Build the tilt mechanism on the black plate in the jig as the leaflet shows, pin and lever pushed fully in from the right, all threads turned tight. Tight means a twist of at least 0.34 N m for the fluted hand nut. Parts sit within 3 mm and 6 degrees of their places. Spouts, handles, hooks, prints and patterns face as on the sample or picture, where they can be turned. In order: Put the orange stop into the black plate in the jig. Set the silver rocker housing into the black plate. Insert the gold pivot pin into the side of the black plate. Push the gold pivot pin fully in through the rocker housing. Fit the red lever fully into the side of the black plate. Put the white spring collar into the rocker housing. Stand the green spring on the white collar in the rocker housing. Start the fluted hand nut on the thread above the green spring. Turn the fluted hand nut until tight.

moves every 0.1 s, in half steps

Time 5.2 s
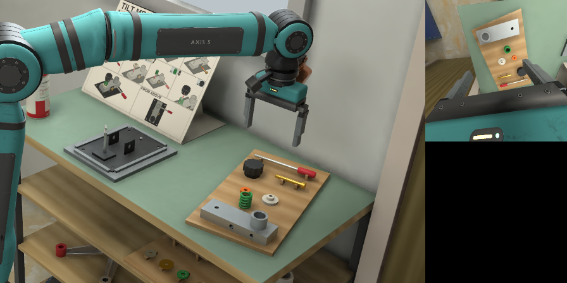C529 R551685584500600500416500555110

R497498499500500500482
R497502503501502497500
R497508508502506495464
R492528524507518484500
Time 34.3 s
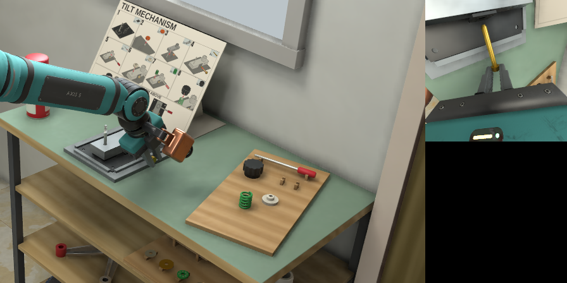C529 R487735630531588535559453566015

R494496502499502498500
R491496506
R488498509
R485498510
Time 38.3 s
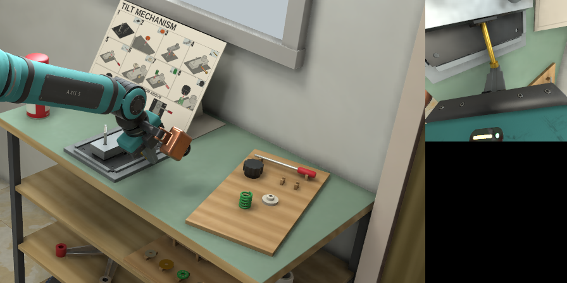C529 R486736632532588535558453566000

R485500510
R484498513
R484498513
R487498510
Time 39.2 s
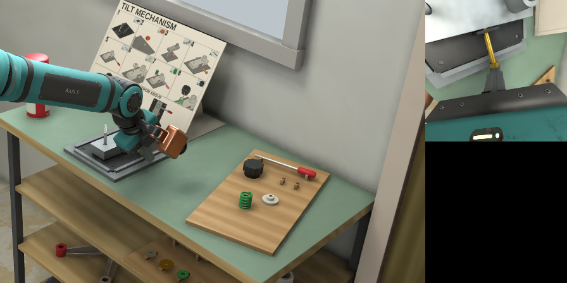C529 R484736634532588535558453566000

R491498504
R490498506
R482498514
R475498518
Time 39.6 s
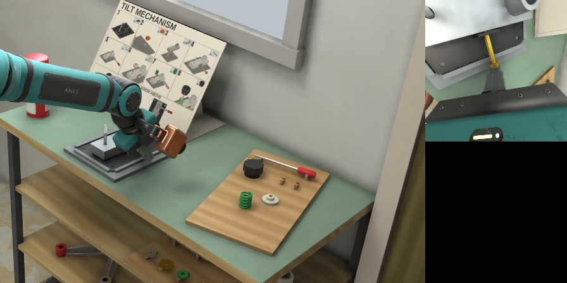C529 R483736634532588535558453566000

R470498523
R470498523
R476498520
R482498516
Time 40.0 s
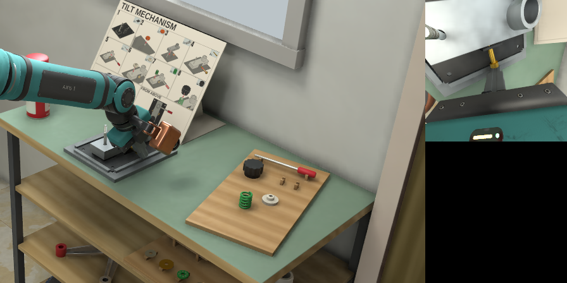C529 R480736637532588535558453566000

R488498509
hold
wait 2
R491500506
R488500507
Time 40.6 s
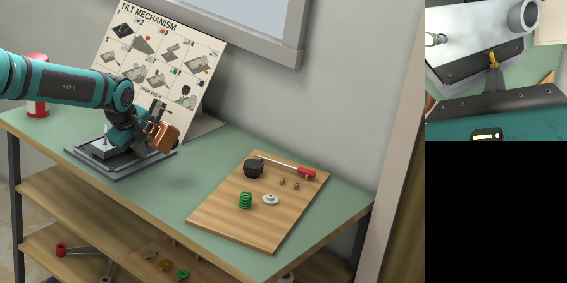C529 R479736638532588535558453566000

R482500514
R475498518
R471498524
R471498524
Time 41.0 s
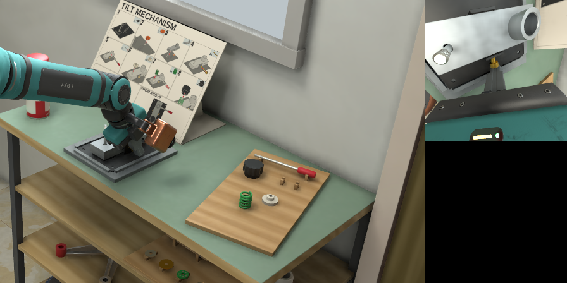C529 R476736640532588535558453566000

R476498520
R480498514
hold
hold
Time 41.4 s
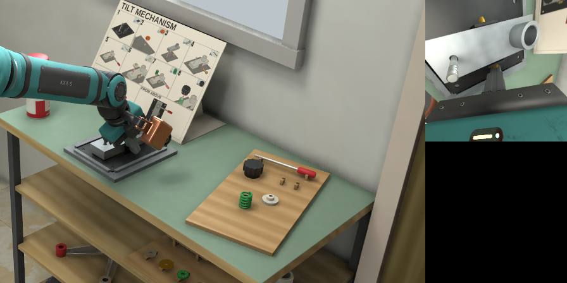C529 R474736642532588535558453566000

hold
R494500502
R497498499501498502523
hold
hold
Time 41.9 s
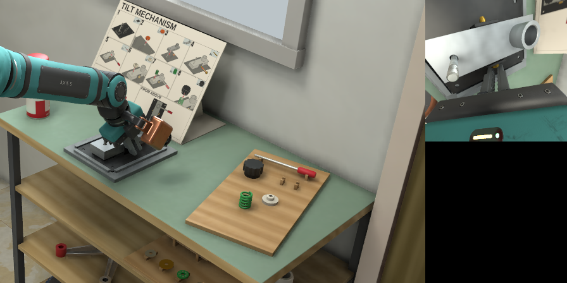C529 R474736642532588534558453567019

hold
hold
R500494496
R502490493
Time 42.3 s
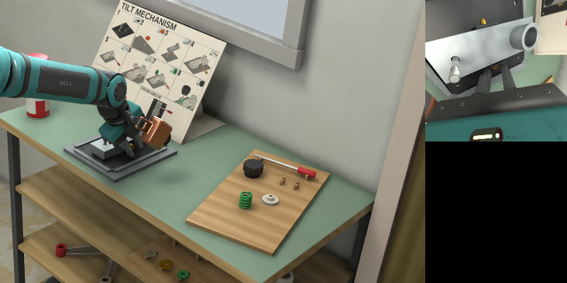C529 R474736642531588535558453567023

R513482484
R531476479502498499500
R568480477502494499500
R606486480502492499500
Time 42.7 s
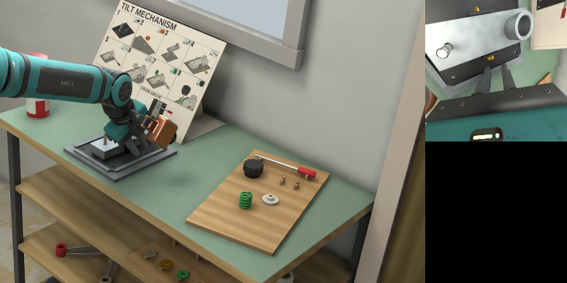C529 R479733639531588536557453567023

R640492484502490499500
R657490483504490499500
R663482483503488497500
R665478482503490497500
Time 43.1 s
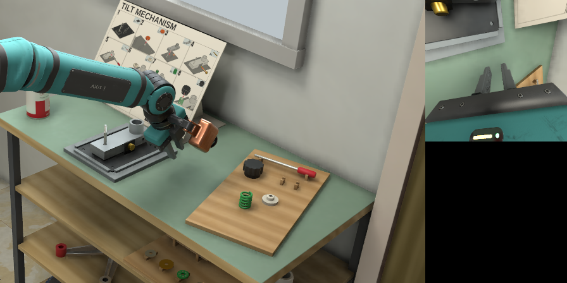C529 R504731637528588539553452570023

R664474485503490497500
R664472485505490496500
R664472485505488496500
R664474485505488496500
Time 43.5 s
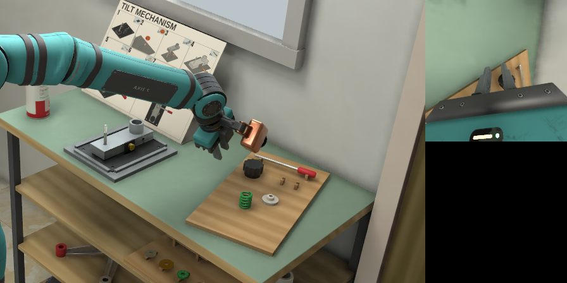C529 R532727634526586543547449572023

R664482485503490497500
R664488485503490497500
R658500485502490495500
R648510487503490497500
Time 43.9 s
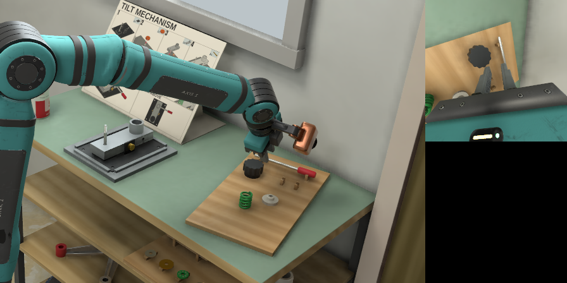C529 R561725632524585546541448575023

R618520494503492497500
R586524500
R546520503501498497500
R521512505
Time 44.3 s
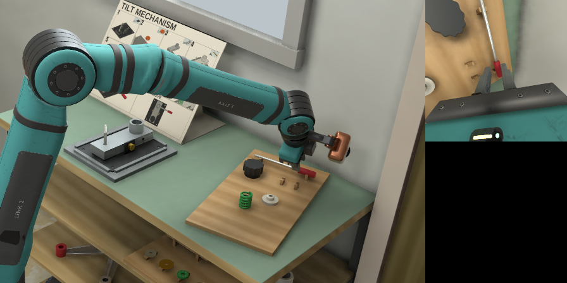C529 R579729631523584548538446576023

R503504503501500497500
hold
hold
hold
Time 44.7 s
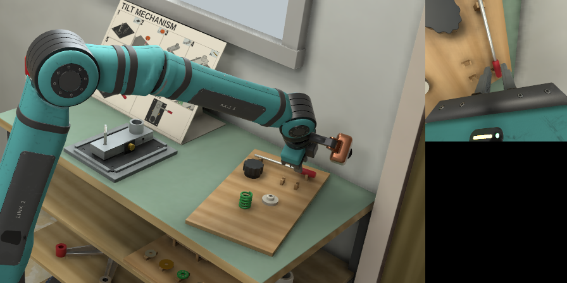C529 R579730632524584549537446575023

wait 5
R496498501
R499502503
R501512508
R504522511
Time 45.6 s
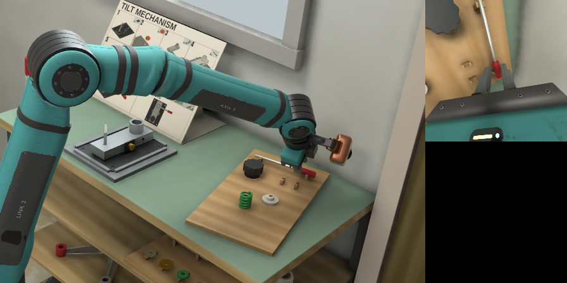C529 R580731632524584549537446575023

R507528517
R507528517
R503520514
R501512508
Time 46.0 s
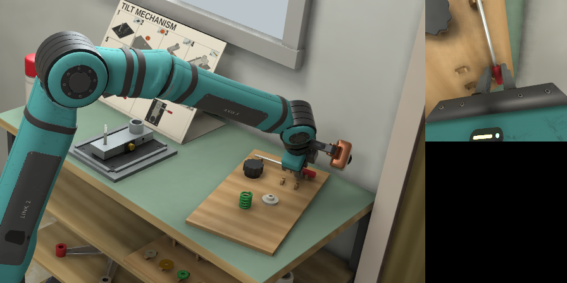C529 R581736635524584549537446575023

hold
hold
hold
R498498501500500500477
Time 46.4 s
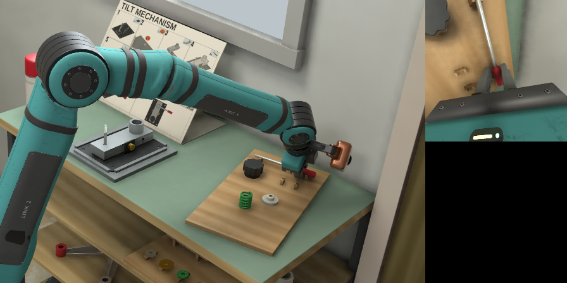C529 R581737635524584549537446575021

hold
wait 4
R497492499
R496486500
R488472498500502500500
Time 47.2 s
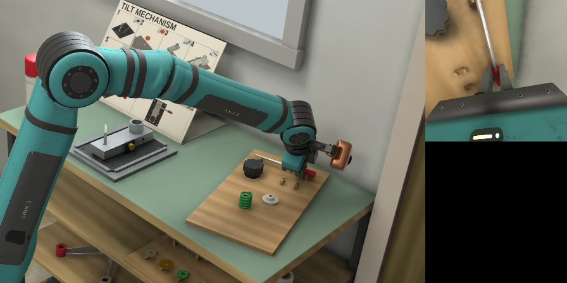C529 R581736635524584549537446575015

R471458498
R438448496502506499500
R401446494502510499500
R366452493500514500500
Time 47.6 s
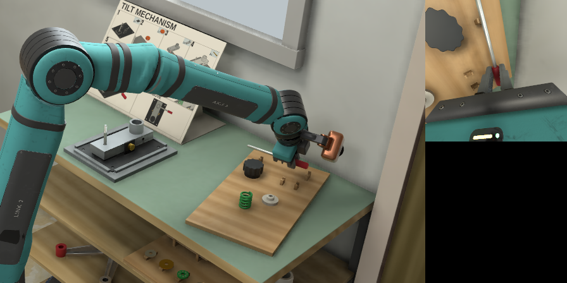C529 R573729635526584548540445574015

R344466491500514500500
R334486493500516500500
R330502490500516500500
R330516490500516500500
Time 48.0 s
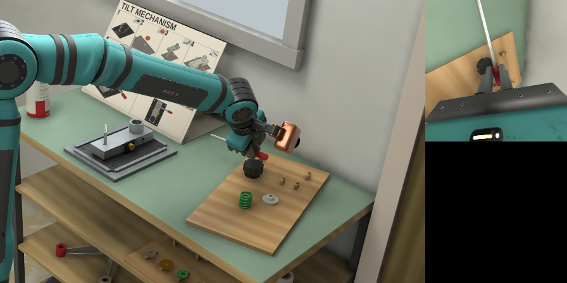C529 R546726634531583546546445569015

R331524491500514500500
R336530492500514500500
R344530493500514500500
R371530495503512501500
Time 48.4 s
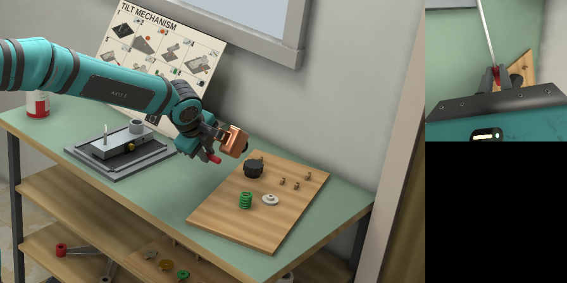C529 R517731632535583543552444565015

R403528500503508501500
R443522503
R473514502
R490506502
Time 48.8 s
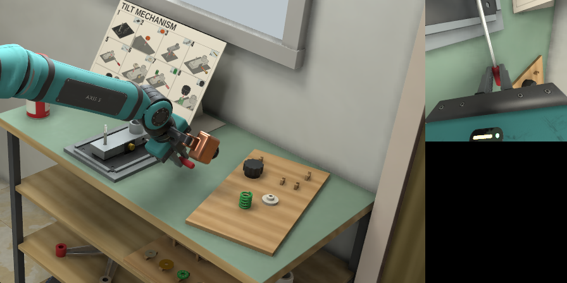C529 R504735633537583542555444562015

hold
hold
hold
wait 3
R501498497
